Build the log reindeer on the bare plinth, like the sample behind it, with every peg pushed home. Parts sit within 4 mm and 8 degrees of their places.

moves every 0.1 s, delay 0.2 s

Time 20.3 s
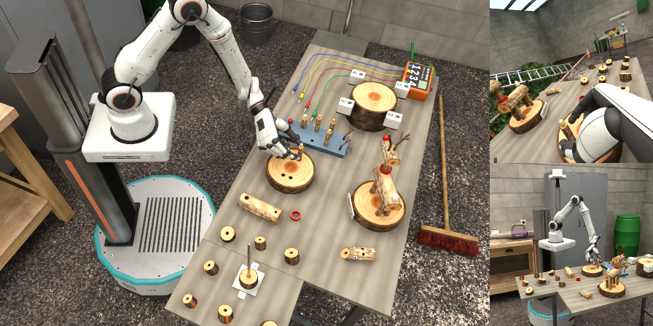C553 R547772469580557479475500403022t521536676i522597678m509562603r486557593l469556583e458648502

R483486504
R482482506500499500500
R488476509501497501500
R499465513501495502500
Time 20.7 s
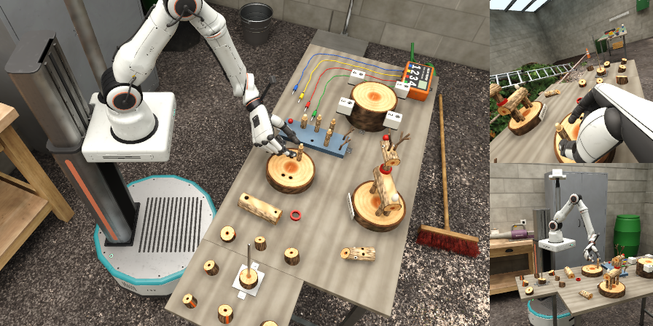C553 R541767471580557480475500403022t521536676i522597678m509562605r486557594l470556584e452643502

R509458518501493503500
R515460524501492504500
R519468530501492505500
R524480536500491504500
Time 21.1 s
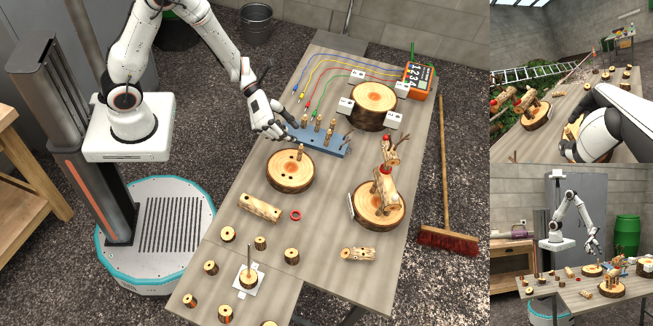C553 R544752480579561488485501401022t521536676i522597678m509562605r486557594l470556584e439634498

R525494539500491504500
R524510537501491504500
R521522532501491504500
R517534526500491503500
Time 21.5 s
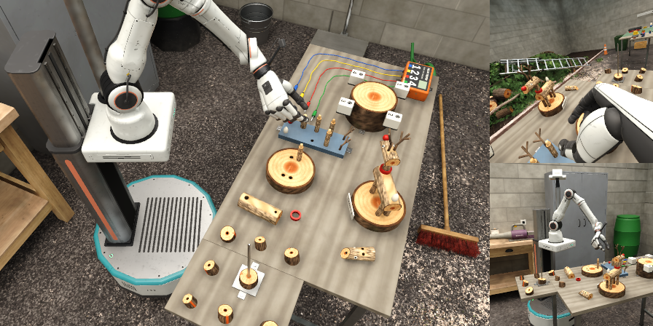C553 R554748496575566498497500400022t521536676i522597678m509562605r486557594l470556584e440635502

R513538519500492503500
R510536513501493502500
R509529508501496501500
R507522503
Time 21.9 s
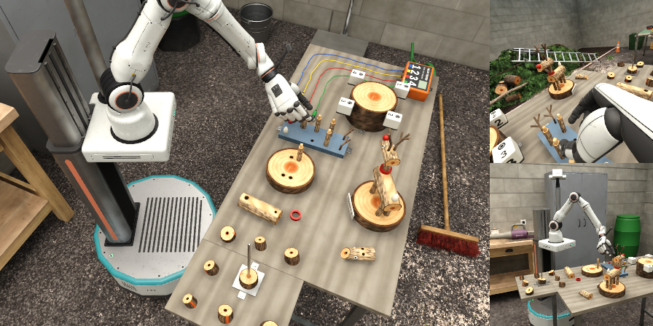C553 R561762506571570505507500400022t521536676i522597678m509562605r486557594l470556584e448641506

R506515501501499500500
R502507499
hold
hold
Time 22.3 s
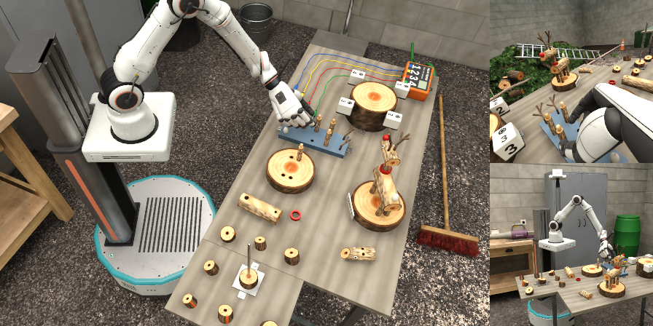C553 R564771508571570508510501401022t521536676i522597678m509562605r486557594l470556584e455648509

hold
R505505498499500500500
R511510499
R512512500
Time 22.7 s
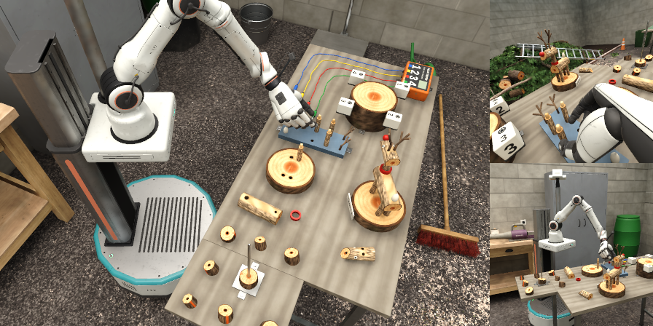C553 R564771508571570508510501401022t521536676i522597678m509562605r486557594l470556584e455648509

R509509500
R504504499
R501500499
hold
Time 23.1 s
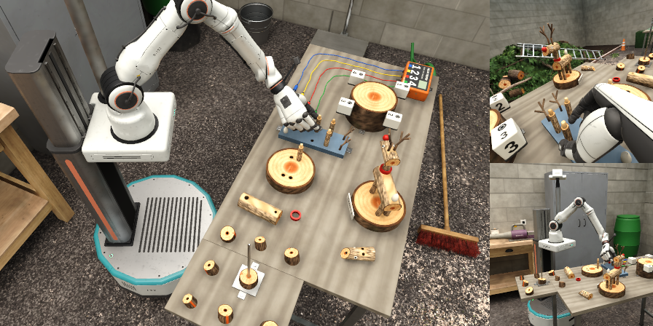C553 R570776508571570507510500400022t521536676i522597678m509562605r486557594l470556584e460653510

hold
Rt500504500i500494500
hold
Rt500504500i500494500
Rt500503500i500494500
Rt500503500i500494500
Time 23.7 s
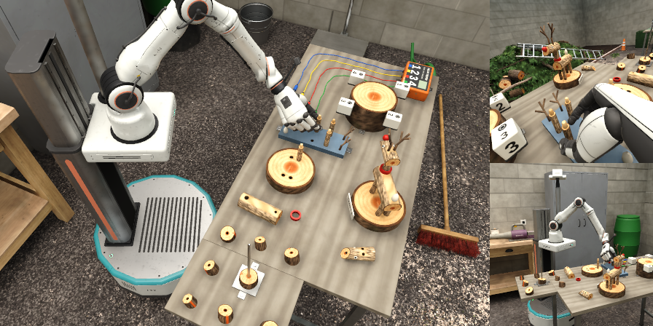C553 R570776508571570507510500401016t521540676i522592678m509562605r486557594l470556584e460653510

Rt500503500i501494500
Rt500504500i501494500
Rt500504500i501494500
Rt499504500i500494500
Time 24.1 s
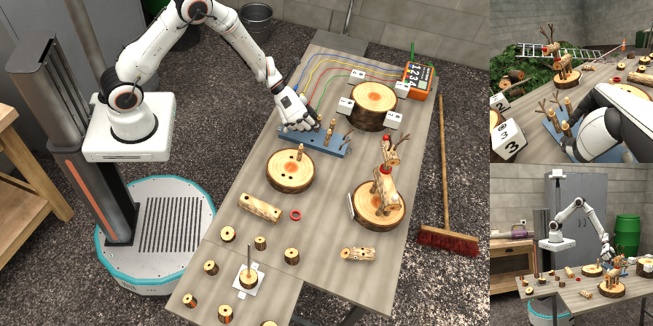C553 R570776508571570507510500401009t522543676i522585679m509562605r486557594l470556584e460653510

Rt500502500i500496499
Rt500508498i501491497m500500498r500500498l500500498
Rt501514496i502486495m500499495r500500496l501500496
R499493499t502516495i503485494r500500496
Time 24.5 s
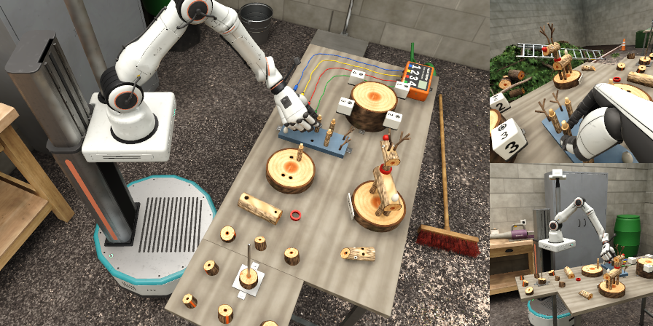C553 R570776508571570507510500401006t521545677i523581679m509562605r486557594l470556584e460653510

R499482499t502518495i503483494m500500495r500500496l501501496
R497472499m500500495r500500496l501501497
R492468499500501500500t501517495r500501496l501501497
R485464499500503500500m500500496r500501496l500501497
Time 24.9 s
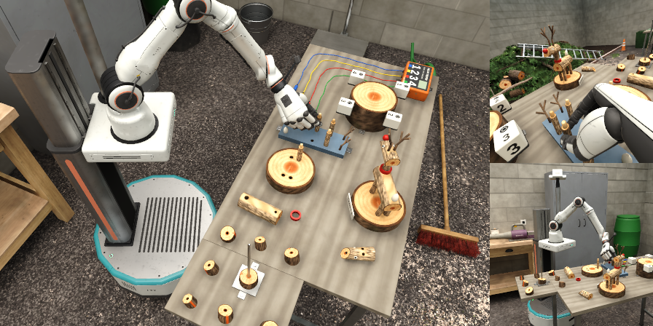C553 R570771508571570507510500401003t522546676i523580678m509562599r486557588l470557579e457649509

R476457498500505500500m500500496r500501496l500501497
R469452497500506500500
R467451497500506500500m500501496r499501497l500501497
R467453494500506501500
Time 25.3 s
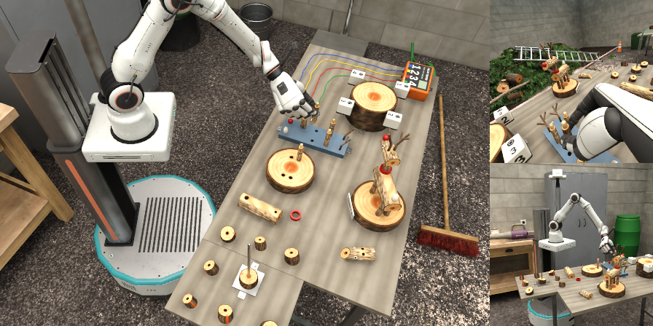C553 R562755507571570504505500400003t522546676i523580678m509562594r486558583l470558575e443638505

R467458490500506501500m500501497r499502498
R466466481500506500500
R465475471500506500500
R469488463499507500500m500501499r500502499
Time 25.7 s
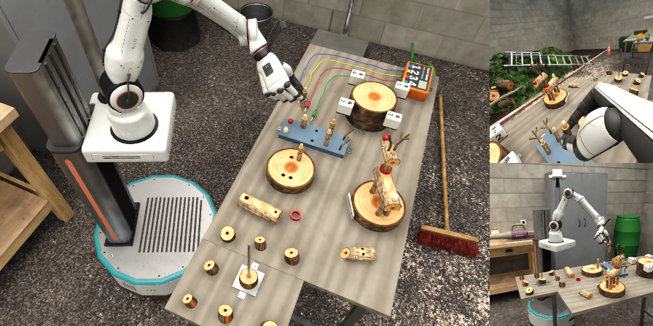C553 R547736504571571498497500400004t522546676i523580678m509563590r486559581l469559573e427629498

R475502460499507500500
R487518463500507500500
R499532467500507501500
R508542470499507501500
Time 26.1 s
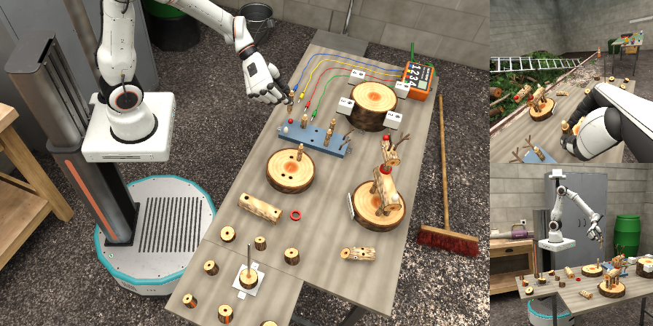C553 R535733489571570492488500401005t522546676i523580678m509564589r486561580l469559573e419626493

R512548473499506500500
R511545477500505500500
R509539481500505500500
R505532487
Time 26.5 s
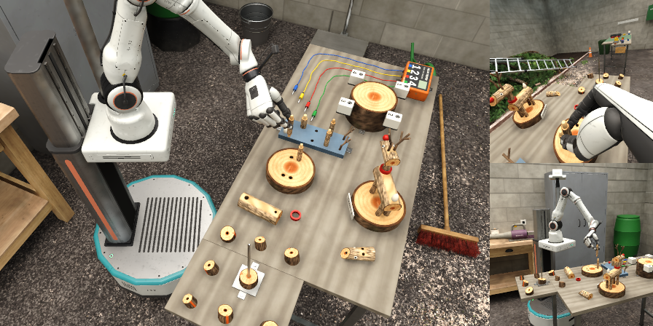C553 R539751476569571485479500402005t522546676i523580678m509564589r486561580l469559573e436632496

R502525494
R500516498500501500500
R499507499
hold
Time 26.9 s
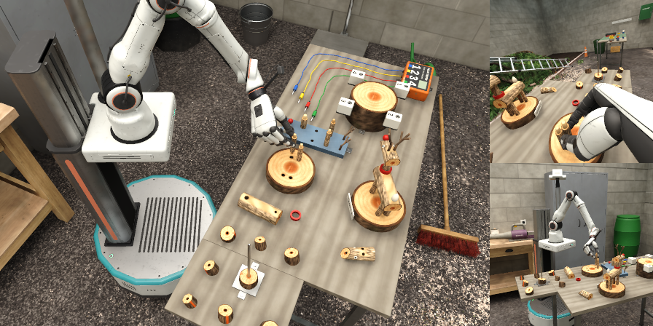C553 R541764472568571483476500403005t522546676i523580678m509564589r486561580l469559573e446638498

hold
hold
R499501499501500500500
R499504499502500499500
R499505499
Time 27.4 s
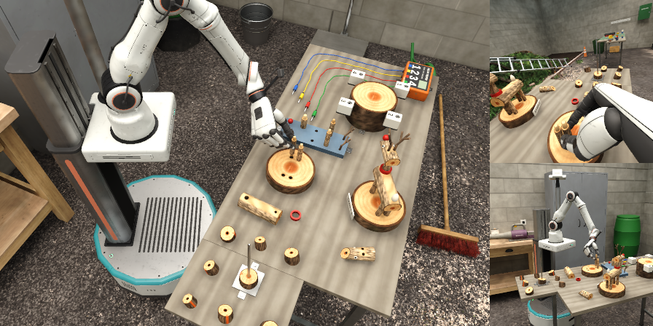C553 R541765472568571482475500403005t522546676i523580678m509564589r486561580l469559573e447638498

R499505499
R499504499501500500500
R499504499
R499504499
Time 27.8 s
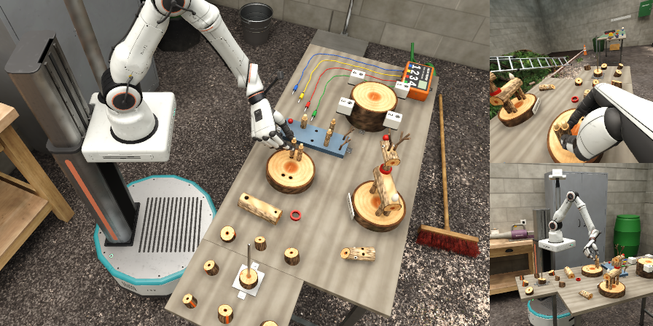C553 R541768471569571483475501403005t522546676i523580678m509564589r486561580l469559573e448639498

R499504499
R499504500
R499505500
R499505500
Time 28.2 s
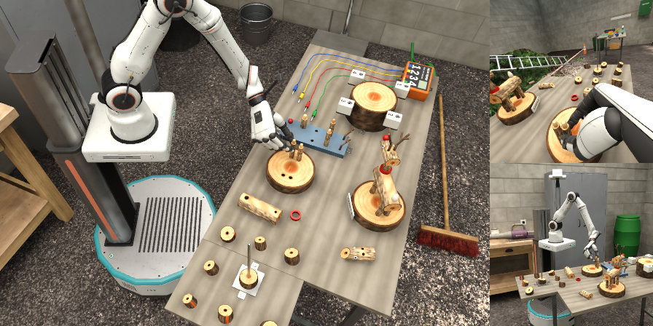C553 R541770471569571484475502403005t522546676i523580678m509564589r486561580l469559573e450640499

R499504499
hold
R499500499
hold
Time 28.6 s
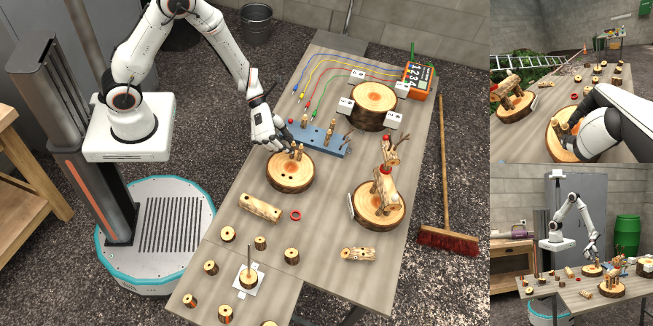C553 R541772471569571484475502403005t522546676i523580678m509564589r486561580l469559573e451642499

hold
Rt501510497i501490497
Rt500502500i500498500
Rt500499500i500501500
Rt500499500i500501500
Rt500498499i500502499
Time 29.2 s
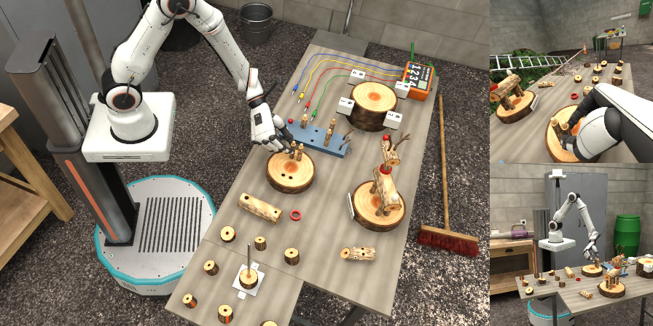C553 R541772471569571484475502403007t522545677i523581679m509564589r486561580l469559573e451642499

Rt500498500i500503500
Rt500493500i499511500m500498504r500499502l500499502
Rt500489500i499515500m500499506r500495505l501496504
Rt500493500m499499511r500497508l501497507
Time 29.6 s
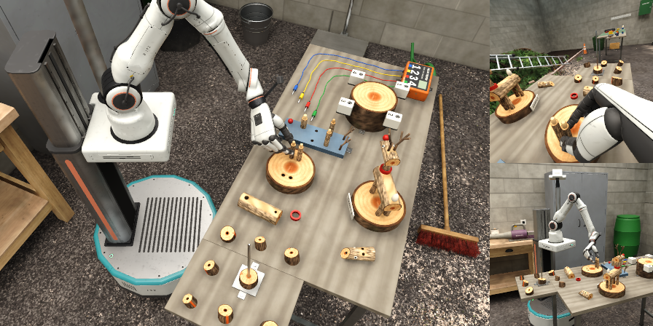C553 R541772471569571484475502403012t521541677i523586678m509564590r486561580l469559573e451642499

Rt500498500m499499509r500499505l500499504
Rt500502500i499501500m500501505r500500503l501500503
Rm500500503r500500503l501500502
Rm500500503l501500502
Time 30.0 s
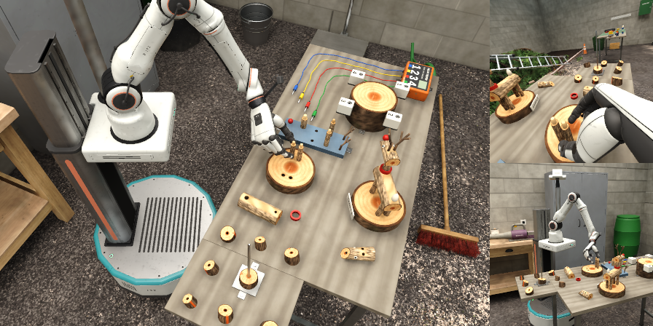C553 R541772471569571484475502403024t521535677i522598678m509562601r486557588l469556579e451642499

Rm500500503r500500503l500500502
R496496500m500500503r500500503l500500503
R489489502r500500503
R482483504l501500502
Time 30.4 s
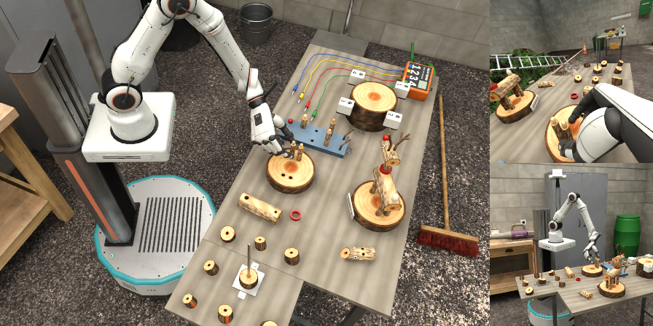C553 R541772471569571484475502403023t522536677i521598678m509562604r486557591l469556582e450641499

R479483508500499499500r500500501
R480488515499498498500
R480495527499497497500
R489500535499496496500
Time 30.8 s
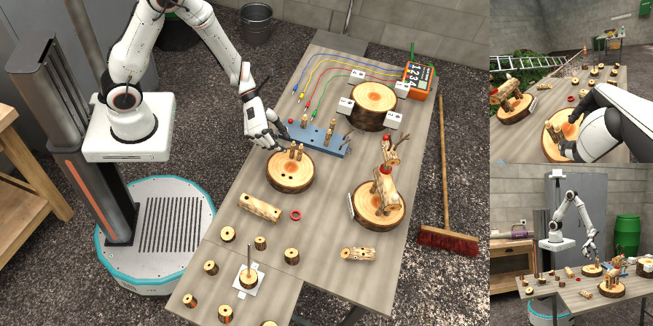C553 R533766476570570485477502403023t522536677i521598678m509562605r486557593l470555584e442636500

R512503534499495495500
R534505528499495495500
R548505518499495495500
R553503509499494495500
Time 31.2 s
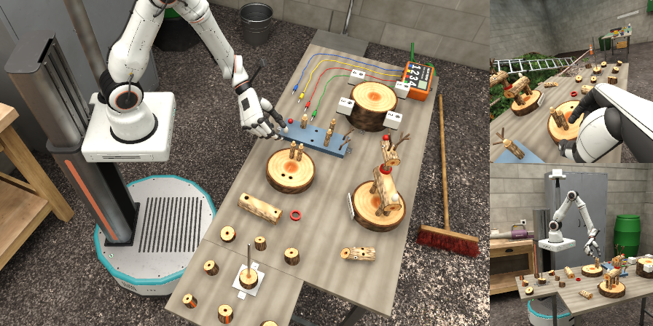C553 R534766489575565487482501402023t521536677i521598678m509562605r486557593l470555584e442637505

R553502500499494495500
R549503495500495495500
R539506494500496496500
R529508495500497497500
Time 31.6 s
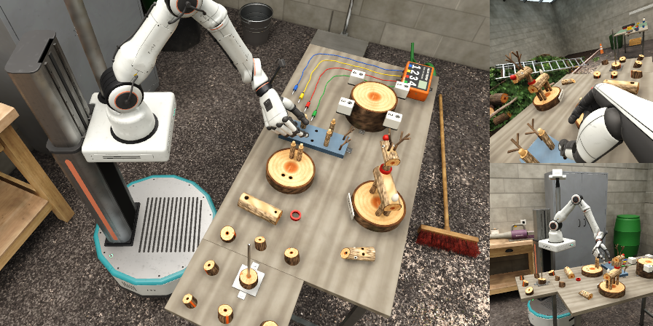C553 R560768491580559492490500400023t521536677i521598678m509562605r486557593l470555584e456648507

R519511497
R511510498
R504506498
hold
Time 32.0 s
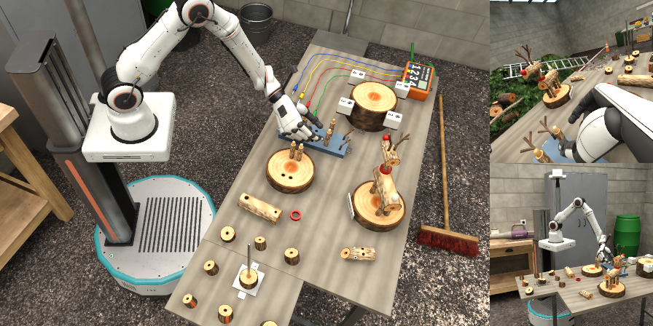C553 R570772490582557494493500400023t521536677i521598678m509562605r486557593l470555584e463654507

hold
R504502499
R510506499
R511507498
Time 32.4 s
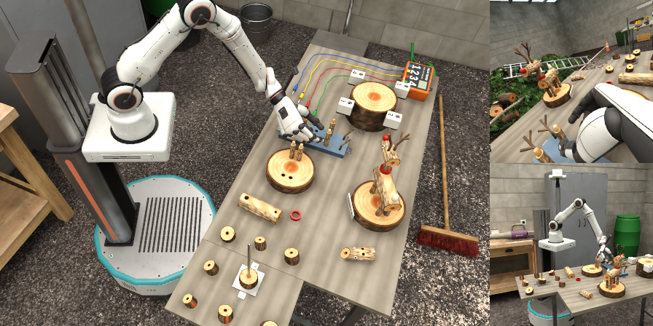C553 R571773490582557494493500400023t521536677i521598678m509562605r486557593l470555584e463655507

R508505498500499500500
R507504499
R506504499
R503502499
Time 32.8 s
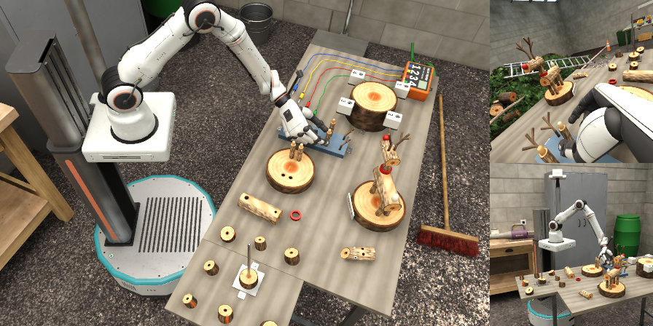C553 R575776490582557495493500400023t521536677i521598678m509562605r486557593l470555584e467659507

R500500499
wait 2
Rt500505500i500494500
hold
Rt500504500i500494500
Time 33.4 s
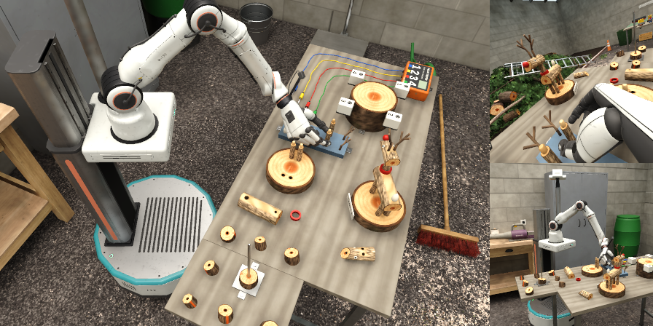C553 R576777490582557495493500400022t521536677i521598678m509562605r486557593l470555584e467660507

Rt500504500i501494500
Rt500504500i501493500
Rt500504500i501493500
Rt499504500i500494500
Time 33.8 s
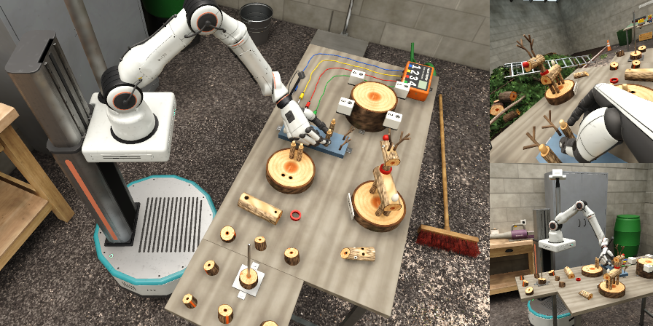C553 R576777490582557495493500400012t522542677i522589679m509562605r486557593l470555584e467660507

Rt499504500i500494500
Rt500504500i501493500
Rt501503499i501495498
Rt501509497i501490496m500500497r500500497l500501498
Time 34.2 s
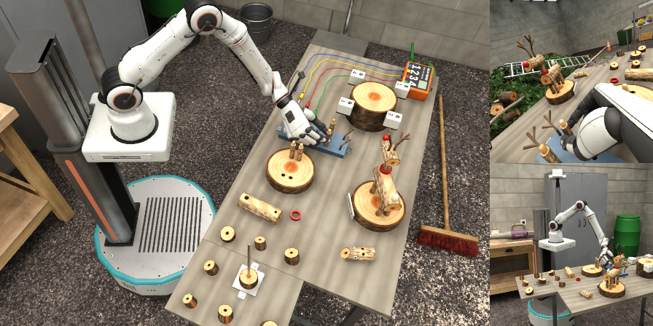C553 R576777490582557495493500400005t521546677i522582679m509562605r486557593l470555584e467660507

Rt501516495i502485494m500499495r500500496l501500496
R499493499t502517495i503485494m500500495r500500496l501501496
R499483499i503484494m500500495r500500496l501501496
R498475498500501500500m500500496r500500496l501501497
